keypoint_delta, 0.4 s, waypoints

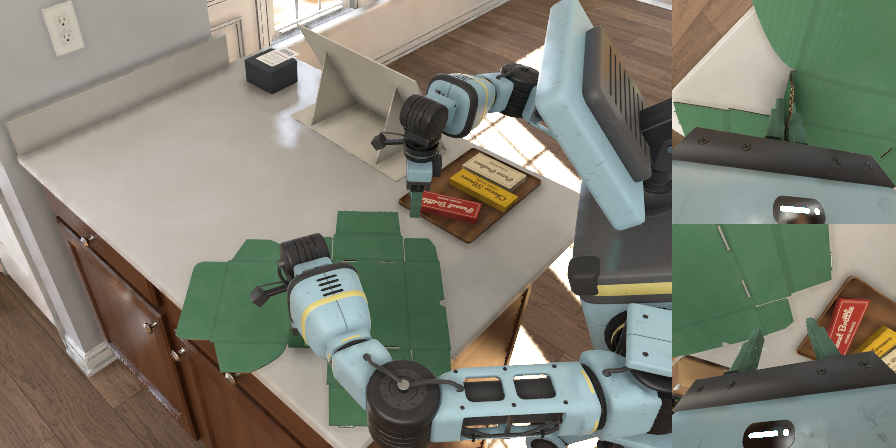R 162 849 1029, -1 100 0, 8 0 100, 60. L -53 938 740, 1 100 0, 3 0 100, 2. Base. Camera 969, 0 66 75, 100 0 0

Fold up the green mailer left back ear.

R562496507479500505522500495 L488501497500500496497500505 B500500500
